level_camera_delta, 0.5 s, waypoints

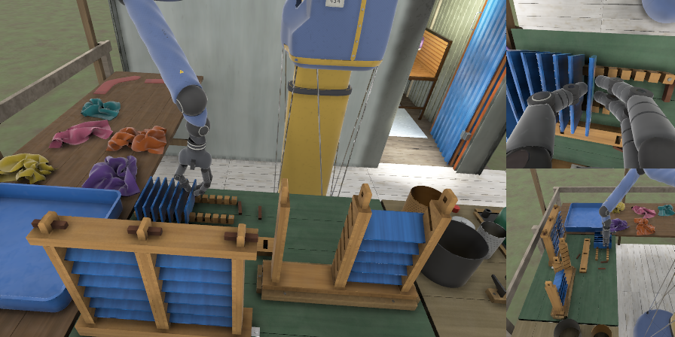R -194 731 862, -14 99 1, 99 14 -5, 11, tips 0 -17 176, 15 17 178, -15 17 178. Base. Camera 1613, 2 59 81, 100 -4 0

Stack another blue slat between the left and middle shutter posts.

R499501500500500500489t500505500i500494500m500494500 B500500500
